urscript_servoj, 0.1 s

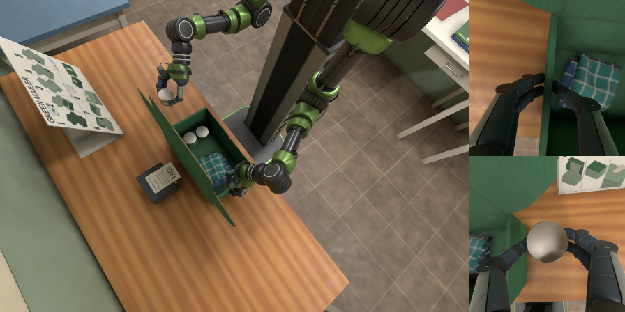R joints 0 -22 127 42 -74 76, 447 -146 187, 59 1 -81, 1 -100 0, 47, tips 0 -32 145, 12 32 146, -12 32 146. L joints 25 -12 111 45 -97 64, 439 277 110, 37 0 -93, 0 -100 0, 5, tips 0 12 146, 12 -10 147, -12 -10 147. Torso joints 715. Base. Camera 605 344 934, -28 -19 -94, -79 60 12
servoj([-0.0056, -0.3806, 2.2156, 0.7373, -1.2997, 1.3272]) # right
rq_move(160) # right
set_thumb([0.000, -0.032, 0.145]) # right
set_index([0.012, 0.032, 0.146]) # right
set_middle([-0.012, 0.032, 0.146]) # right
servoj([0.4284, -0.2092, 1.9360, 0.7848, -1.6916, 1.1113]) # left
rq_move(245) # left
set_thumb([0.000, 0.012, 0.146]) # left
set_index([0.012, -0.010, 0.147]) # left
set_middle([-0.012, -0.010, 0.147]) # left
set_torso([0.715])
set_base([0.000, 0.000, 0.0000])

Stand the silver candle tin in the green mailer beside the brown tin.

servoj([0.0389, -0.3765, 2.2143, 0.7520, -1.3261, 1.3020]) # right
rq_move(190) # right
set_thumb([0.000, -0.016, 0.141]) # right
set_index([0.012, 0.018, 0.143]) # right
set_middle([-0.012, 0.018, 0.143]) # right
servoj([0.3289, -0.2415, 1.9632, 0.7803, -1.6181, 1.1757]) # left
rq_move(255) # left
set_thumb([0.000, 0.004, 0.142]) # left
set_index([0.012, 0.000, 0.142]) # left
set_middle([-0.012, -0.002, 0.144]) # left
set_base([0.000, 0.000, -0.0001])
